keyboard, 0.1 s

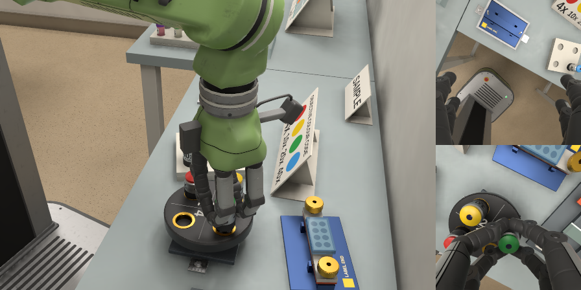R 14 397 406, 0 100 0, 42 0 -91, 0, tips 19 -4 146, 18 7 146, -18 6 146, -18 -5 146. L -109 259 826, 19 98 -10, 25 -15 -96, 126, tips 18 74 147, 18 -74 147, -18 -74 147, -18 74 147. Camera 481, 1 60 80, 100 -2 0

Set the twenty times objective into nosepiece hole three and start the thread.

R> f2
